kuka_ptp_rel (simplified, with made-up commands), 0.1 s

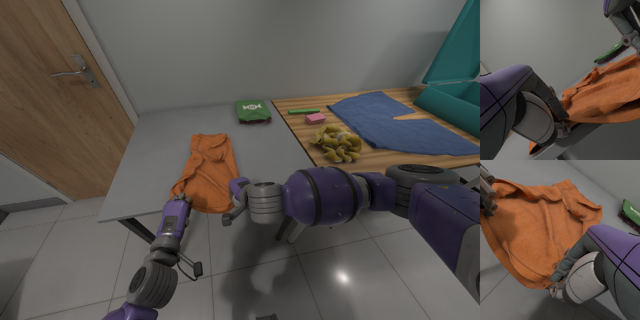R joints 81 43 -88 128 15 -78 84, 426 -53 806, 4 8 -100, 99 14 5, 0, tips 15 39 124, 21 54 125, 4 54 125, -13 52 122. L joints 8 21 -24 123 -42 -28 51, 446 99 802, 66 -9 -75, -74 14 -66, 2, tips 16 -41 123, 21 -57 125, 4 -58 125, -12 -56 122. Torso joints 404. Base. Head -11 47. Camera 173 -16 1284, 67 -14 -73, -20 -98 0

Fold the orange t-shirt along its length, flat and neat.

R: PTP_REL {A1 -0.31, A2 -0.12, A3 -0.22, A4 0.32, A5 -0.88, A6 -0.40, A7 0.25}
R: GRIP(14.8)
R: SET_thumb({thumb_x -0.2, thumb_y -7.0, thumb_z -0.1})
R: SET_index({index_x -0.4, index_y 6.9, index_z -0.3})
R: SET_middle({middle_x 0.3, middle_y 6.8, middle_z 0.0})
R: SET_ring({ring_x 1.0, ring_y 1.6, ring_z -0.8})
L: PTP_REL {A1 -0.21, A2 -0.13, A3 -0.12, A4 0.28, A5 0.13, A6 -0.82, A7 -0.25}
L: GRIP(19.0)
L: SET_thumb({thumb_x -0.2, thumb_y 7.3, thumb_z 0.0})
L: SET_index({index_x -0.5, index_y -5.4, index_z -0.1})
L: SET_middle({middle_x 0.0, middle_y -5.5, middle_z -0.3})
L: SET_ring({ring_x 0.0, ring_y -3.1, ring_z -0.1})
